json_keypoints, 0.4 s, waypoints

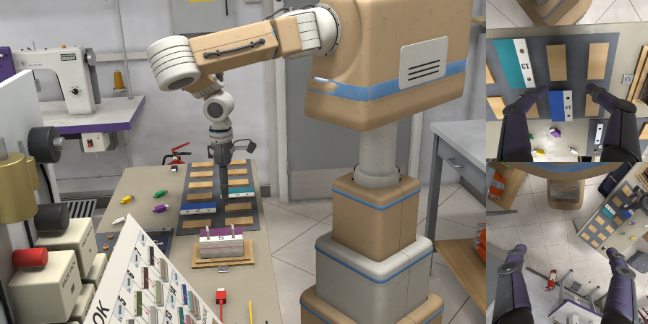R 283 30 528, 0 0 -100, 0 100 0, 126, tips 0 -74 146, 0 74 147. L 172 408 62, 0 0 -100, -82 58 0, 60, tips 0 38 146, 0 -38 146. Base. Camera -804 1058 623, 75 -55 -38, -61 -79 -6
{"right": {"points": [283.7, 30.5, 647.6, 283.5, -42.8, 527.7, 283.5, 103.3, 527.5], "thumb": [0.0, -74.4, 146.1], "index": [0.0, 73.6, 146.7]}, "left": {"points": [172.0, 407.5, 182.5, 139.0, 430.7, 62.6, 204.2, 384.6, 62.3], "thumb": [0.0, 38.5, 145.6], "index": [0.0, -37.9, 146.3]}, "base": [0.0, 0.0, 0.000]}

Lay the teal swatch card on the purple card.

{"right": {"points": [284.2, 30.1, 647.4, 283.7, -43.1, 527.5, 283.7, 103.0, 527.3]}, "left": {"points": [227.9, 332.8, 173.7, 195.2, 355.7, 53.7, 260.5, 309.6, 53.7], "thumb": [0.0, 38.6, 145.6], "index": [0.0, -37.5, 146.3]}}
